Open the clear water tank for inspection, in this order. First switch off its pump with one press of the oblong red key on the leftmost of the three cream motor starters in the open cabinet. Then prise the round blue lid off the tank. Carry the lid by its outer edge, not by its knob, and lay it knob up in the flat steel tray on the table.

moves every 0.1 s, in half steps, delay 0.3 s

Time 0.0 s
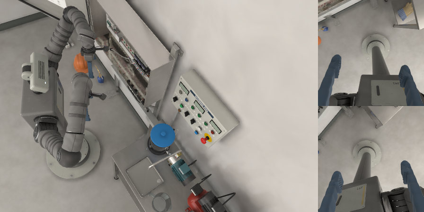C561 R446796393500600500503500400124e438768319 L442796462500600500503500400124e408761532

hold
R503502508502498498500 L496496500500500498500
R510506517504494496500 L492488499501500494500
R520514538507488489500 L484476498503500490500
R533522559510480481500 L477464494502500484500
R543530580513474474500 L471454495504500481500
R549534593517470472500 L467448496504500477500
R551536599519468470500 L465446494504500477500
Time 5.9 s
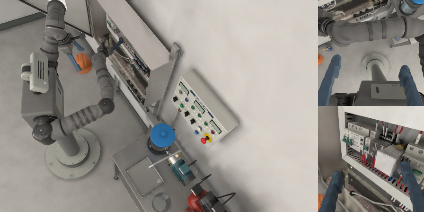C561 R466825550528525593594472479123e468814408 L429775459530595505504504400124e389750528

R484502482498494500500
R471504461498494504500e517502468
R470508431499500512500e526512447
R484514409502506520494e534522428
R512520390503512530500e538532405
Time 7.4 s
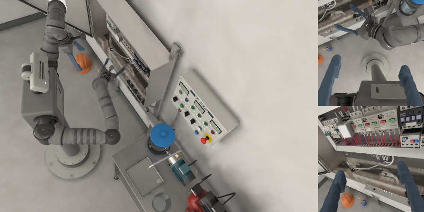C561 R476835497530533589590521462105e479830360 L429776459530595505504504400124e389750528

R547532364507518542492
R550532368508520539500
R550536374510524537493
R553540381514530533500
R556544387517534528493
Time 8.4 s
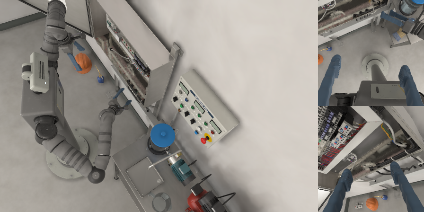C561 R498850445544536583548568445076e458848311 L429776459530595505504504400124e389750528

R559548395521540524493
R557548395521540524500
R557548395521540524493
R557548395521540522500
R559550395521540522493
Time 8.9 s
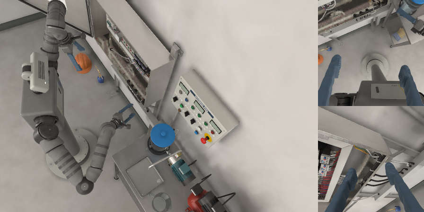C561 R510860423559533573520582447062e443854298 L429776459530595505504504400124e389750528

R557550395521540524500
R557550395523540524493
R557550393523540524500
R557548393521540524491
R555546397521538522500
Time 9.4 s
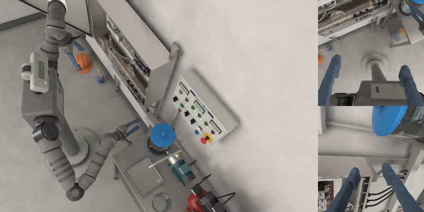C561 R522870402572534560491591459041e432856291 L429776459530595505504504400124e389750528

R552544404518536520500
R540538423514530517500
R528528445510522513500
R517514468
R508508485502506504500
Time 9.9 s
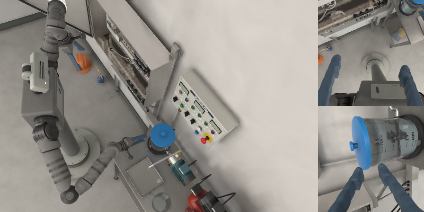C561 R533880381580539545468592477032e426857288 L429776459530595505504504400124e389750528

R503502494
hold
hold
R506500503
R513500509
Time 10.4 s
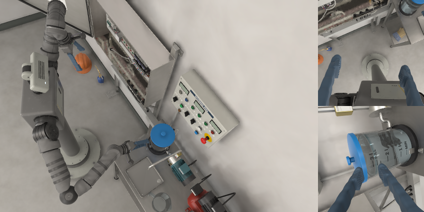C561 R535882377581541542464591481032e426857288 L429776459530595505504504400124e389750528

R526500515
R536500518e533516525
R545500521e537518528
R547498521e540516530
R540500520e533516528
R532500517e527512523
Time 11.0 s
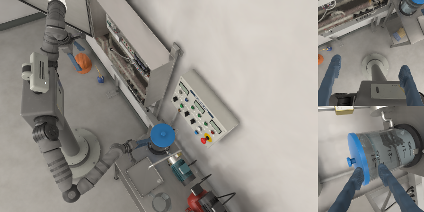C561 R540882380581541542464591481032e431860292 L429776459530595505504504400124e389750528

R521500512
R513500507
hold
R504500502500502500468
hold
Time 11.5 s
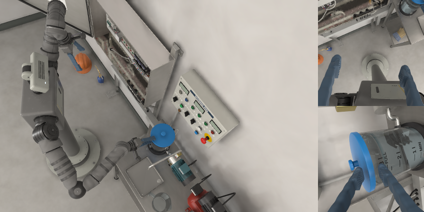C561 R547882383581541542464591481032e436862296 L429776459530595505504504400124e389750528

hold
hold
hold
R506492501
hold
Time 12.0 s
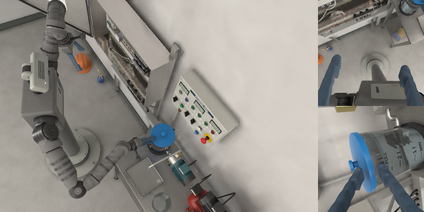C561 R546883383581542541462591481024e436862296 L429776459530595505504504400124e389750528

hold
R508498503502500498500
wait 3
R504500502
R500498498
R500496498
R500492498500500500500
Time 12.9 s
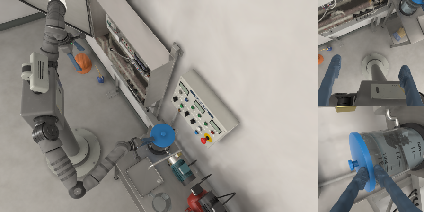C561 R546882383581541541463591481013e436862296 L429776459530595505504504400124e389750528

R500484500500500504500
R502474500499500506500
R504466502497500506500
R511472505495500511500
R521482512493500513500
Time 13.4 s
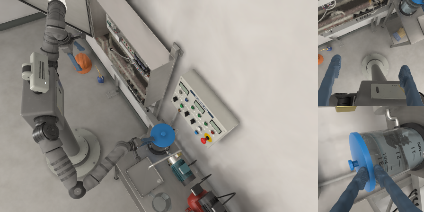C561 R546882383581542541463591481013e436861295 L430776459530595505504504400124e389750528

R530492515492500517500
R538502520490500519500
R541510522492500519514
R534510520494500515500
R526508513495500511500
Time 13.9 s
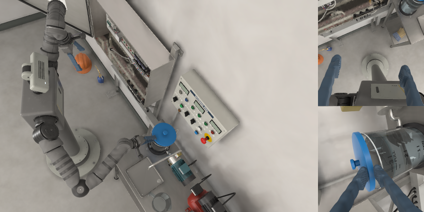C561 R550876384577550539455586477012e444857300 L429776459530595505504504400124e389750528

R515506508
hold
hold
hold
hold
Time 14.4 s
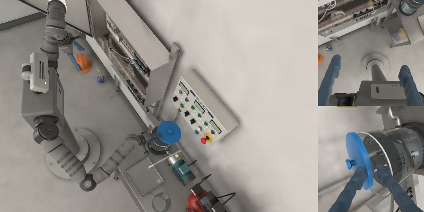C561 R556878388572559537448581474026e451856306 L429776459530595505504504400124e389750528

hold
R504500502
R509502505
R515504506
R517504508
R517504510
R517502508
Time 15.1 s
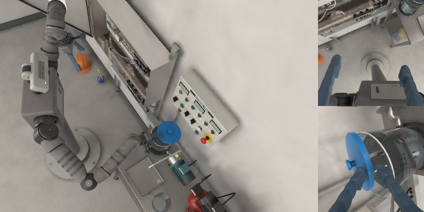C561 R557879388572559537448581474026e451856307 L429776459530595505504504400124e389750528

hold
hold
hold
R500500500500500500474
hold
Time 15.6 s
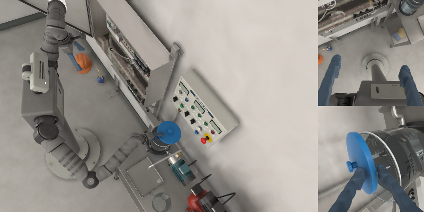C561 R560879390572559537448581473026e453857309 L429776459530595505504504400124e389750528

hold
hold
hold
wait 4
R500502500502502498500
R500494500503502492500
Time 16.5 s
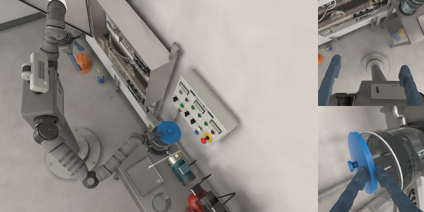C561 R560878390573558537449582474015e453857309 L429776459530595505504504400124e389750528

R500480500510500481500
R500468500515500472500
R496456496518500464500
R489448495520500460500
R481442492522500459500e446556484
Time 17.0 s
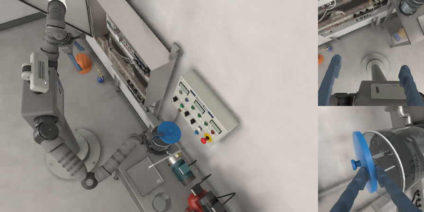C561 R560875390578548540457588478011e450860307 L429776459530595505504504400124e389750528

R471436489520500460500e438592505
R455438479518500466500e427606516
R444436470515500470500e423598515
R446452466510502479500e432566504
R454468471506502485500e449538494
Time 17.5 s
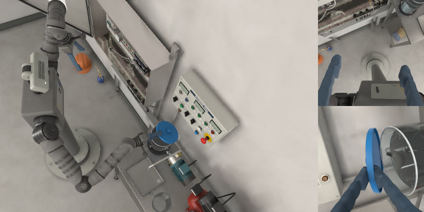C561 R556863389587518545484598492004e439874306 L429776459530595505504504400124e389750528

R472482483e469518493
R485492492e483508496
Re494504499
hold
hold
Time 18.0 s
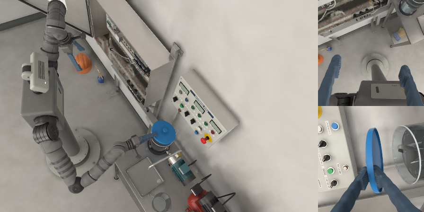C561 R548856383589507545494600497004e429882305 L429776459530595505504504400124e389750528

R487500491e488508497
R472502481500502500500e469514493
R445502462500506500500e440524487
R421504444500508500500e413530479
R402504430500510500500e386530474
R391504424500510500500e369538484
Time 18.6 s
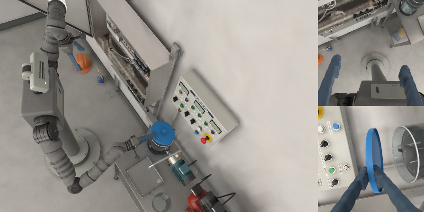C561 R545856381589507545494600497004e424884304 L429776459530595505504504400124e389750528

R386506420500510500500e359544500
R388512418500512500500e352540508
R399530421498514502500e356542524
R415550427498514504500e364534529
R438580432497516508500e380532540
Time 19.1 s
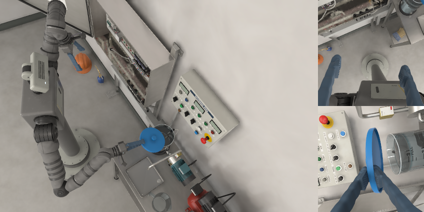C561 R524857367592507539493600497004e399892301 L429776459530595505504504400124e389750528

R461604436497518512500e400540557
R487616437496520515500e432538558
R511614436496520517500e465532546
R539606431496518517500e503520524
R560596425496518519500
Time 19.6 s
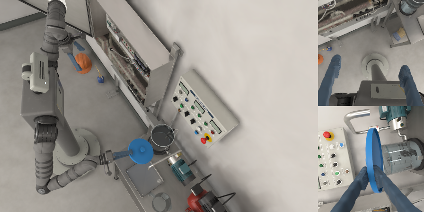C561 R510871352595513528488599497004e375899309 L429776459530595505504504400124e389750528

R576588421498518518500
R582584420498518516500
R576580425498516514500
R565578434498512514500
R543576451498508514500
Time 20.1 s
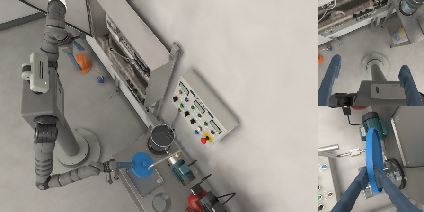C561 R520892337596525516475597497004e381902312 L429776459530595505504504400124e389750528

R520574466498506516500
R496572480498504522500
R481566488497502528515
R473566493498502532500
R479554494497500528500
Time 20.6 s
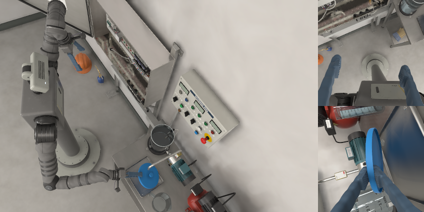C561 R530908326593535508466594497004e388902311 L429776459530595505504504400124e389750528

R488528499498500518500
hold
hold
hold
hold
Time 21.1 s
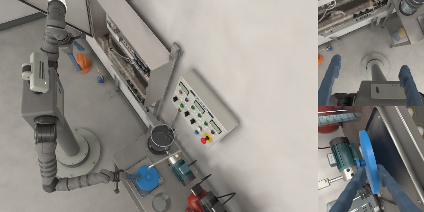C561 R526918325587549508451587496021e388899308 L429776459530595505504504400124e389750528

hold
hold
R502502500499500506500
R502506500498500514509
R506512501497500527500
R508516501498500536516
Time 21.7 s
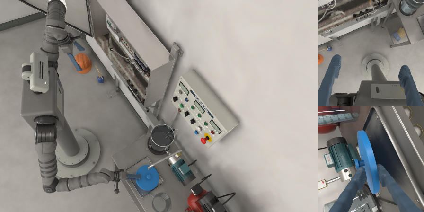C561 R526918325586551507450586496021e389898307 L429776459530595505504504400124e389750528

R508518501497500543500e582446457
R506518499497500547521
R502518500497500547500e592426456
R496514498497500547508e587414454
R480508500496500539500e563412455
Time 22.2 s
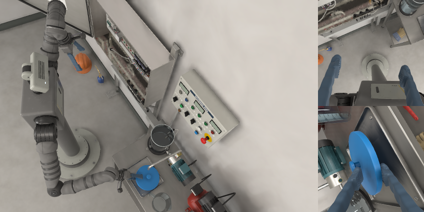C561 R528922325571570506431572494042e402890300 L429776459530595505504504400124e389750528

R460498506497500530516e535418456
R443476512498500518500
R434450517499500510539
R432422520
R436406519500500502540
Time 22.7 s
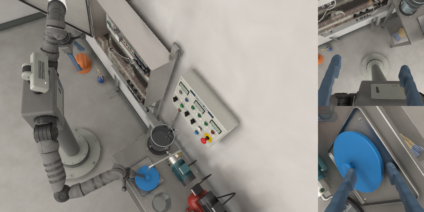C561 R523922326552586504415552493066e413873290 L429776459530595505504504400124e389750528

R449410516500498500519e480440468
R463428512
R479456506
R488478503
hold
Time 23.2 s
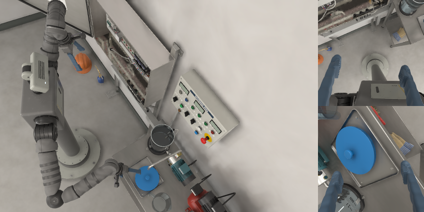C561 R511906330550586504414551492124e408860283 L429776459530595505504504400124e389750528

hold
hold
hold
hold
hold
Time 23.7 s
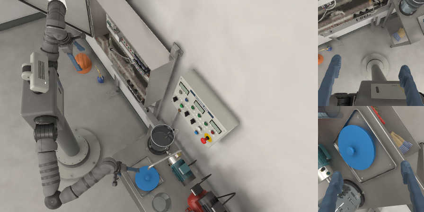C561 R509903330550586504414550492124e407859282 L429776459530595505504504400124e389750528

hold
hold
hold
hold
hold
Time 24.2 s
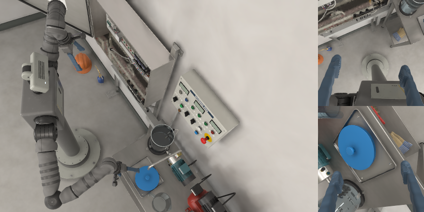C561 R509903330550586504414550492124e407859282 L429776459530595505504504400124e389750528

done
